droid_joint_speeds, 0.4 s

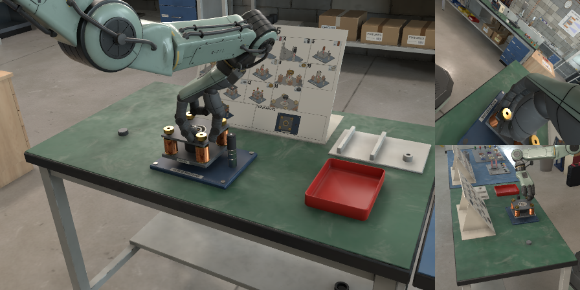R joints 1 35 49 34 -100 -114, 614 93 110, 0 0 -100, -41 91 0, 30, tips 19 31 149, 31 80 150, 8 81 150, -13 48 80. Torso joints 824. Base. Camera 18 -589 565, 60 64 -47, 71 -71 -5

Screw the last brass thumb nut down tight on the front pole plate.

[0.00, -0.02, 0.04, 0.01, 0.00, 0.03, 0.80, 0.000, 0.014, 0.000, 0.000, -0.012, 0.000, 0.000, -0.012, 0.000, 0.000, 0.000, 0.000, 0.000, 0.000, 0.000, 0.000]
